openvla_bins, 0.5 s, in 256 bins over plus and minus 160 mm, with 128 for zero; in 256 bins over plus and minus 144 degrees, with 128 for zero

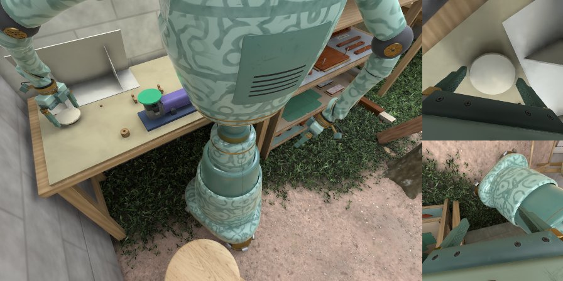R 418 -4 988, -45 60 66, -56 39 -73, 110. L -604 -110 885, 2 64 77, 22 -75 62, 110. Base. Camera 1408, -1 -64 -77

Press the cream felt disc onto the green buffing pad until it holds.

128 128 128 128 128 128 255 128 130 130 128 128 128 203 128 128 128
